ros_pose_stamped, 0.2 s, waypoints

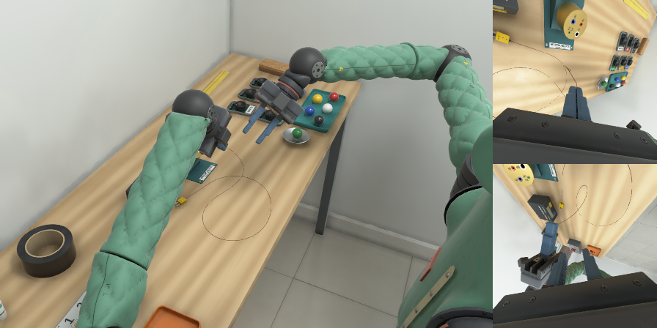R 597 -248 204, 34 70 -63, -85 -7 -53, 30. L 675 -236 154, -2 -60 -80, -10 -79 60, 0. Camera 255 609 834, 30 -73 -62, -91 -41 4
right_pose: {position: {x: 0.5974, y: -0.2480, z: 0.2036}, orientation: {x: -0.726, y: 0.536, z: 0.082, w: 0.424}}
right_gripper: {position: 0.0295}
left_pose: {position: {x: 0.6754, y: -0.2358, z: 0.1544}, orientation: {x: 0.947, y: -0.052, z: 0.008, w: 0.318}}
left_gripper: {position: 0.0003}

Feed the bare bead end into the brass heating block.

right_pose: {position: {x: 0.5973, y: -0.2477, z: 0.2037}, orientation: {x: -0.726, y: 0.536, z: 0.082, w: 0.424}}
left_pose: {position: {x: 0.7077, y: -0.2708, z: 0.1507}, orientation: {x: 0.951, y: 0.004, z: 0.021, w: 0.309}}
left_gripper: {position: 0.0032}
